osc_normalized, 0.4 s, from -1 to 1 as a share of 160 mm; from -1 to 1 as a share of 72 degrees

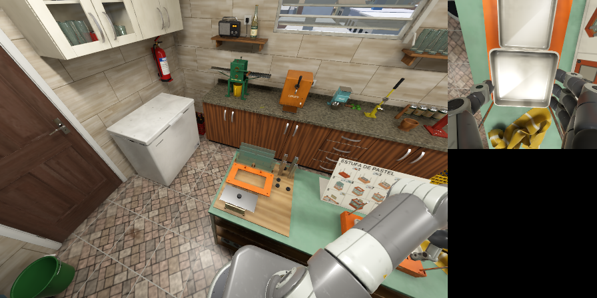R 477 -570 136, -2 2 -100, 100 -8 -2, 106, tips 0 -65 176, 30 64 178, 0 64 178, -30 64 178. Base. Camera 16 183 934, 66 24 -72, 34 -94 0

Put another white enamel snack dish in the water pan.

[-0.006, -0.061, -0.072, 0.003, -0.003, -0.007, -0.19, 0.000, 0.000, 0.000, 0.000, 0.000, 0.000, 0.000, 0.000, 0.000, 0.000, 0.000, 0.000, 0.000, 0.000, 0.000]
